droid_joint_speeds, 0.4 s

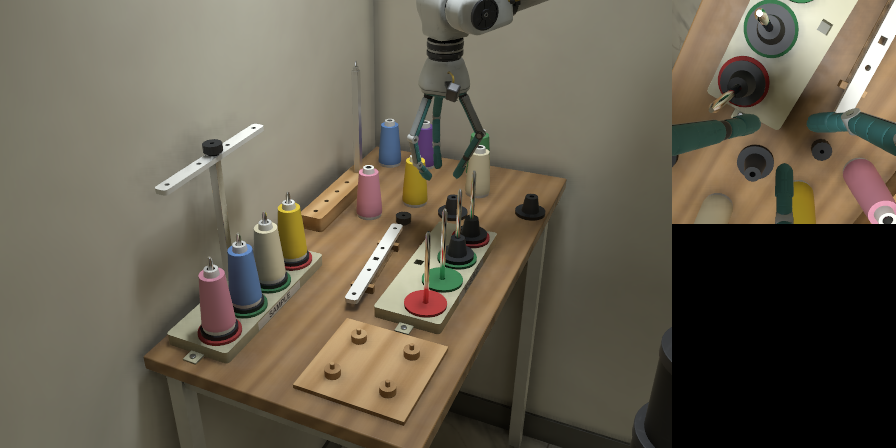R joints 72 61 -89 119 75 -81 54, 491 -274 149, -1 1 -100, 100 9 0, 44, tips 0 -28 199, 25 14 200, -24 14 200. Torso joints 460. Base. Camera -1 799 714, 48 -72 -50, -84 -54 -4

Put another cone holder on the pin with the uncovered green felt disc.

[-0.13, 0.11, -0.11, -0.39, -0.03, 0.32, -0.44, 0.75, 0.000, 0.000, 0.000, 0.000, 0.000, 0.000, 0.000, 0.000, 0.000, 0.000, 0.000, 0.000, 0.000]
